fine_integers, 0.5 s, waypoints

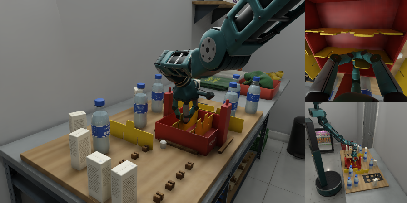R 330 -469 87, -5 -14 -99, 77 62 -13, 0, tips 0 -6 151, 5 3 151, -9 5 152. Base. Camera 265 352 434, 22 -92 -32, -97 -24 3
32984,-46916,8721,13380,28165,-2333,0,0,-574,15077,519,299,15071,-884,511,15187,0,0,0

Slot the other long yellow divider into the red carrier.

32996,-46959,7748,13368,28140,-2350,4223,0,2198,12883,-2995,-1751,11518,2829,-1640,11538,0,0,-1
